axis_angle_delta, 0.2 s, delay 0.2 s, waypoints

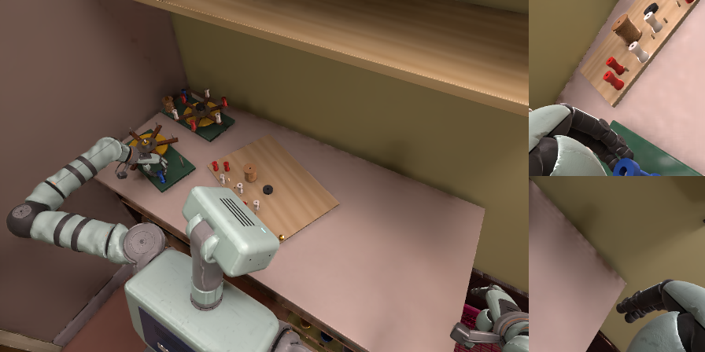R 324 -456 332, 0 0 -100, 100 0 0, 81, tips 13 -10 103, 18 89 104, 3 90 105. L 380 492 71, 4 -1 -100, -87 49 -3, 16, tips 12 -25 103, 20 -53 105, 6 -54 104. Base. Camera 25 -220 919, 51 35 -79, 53 -84 -3

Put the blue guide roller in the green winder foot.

right position: 0.0 -0.1 0.0; rotation: -0.91 -0.39 0.13 0.2
left position: 0.0 0.0 0.0; gripper: 1.5; thumb: 0.0 0.0 0.0; index: 0.0 -0.1 0.1; middle: 0.0 0.0 0.0
base: 0.0 0.0 0.0
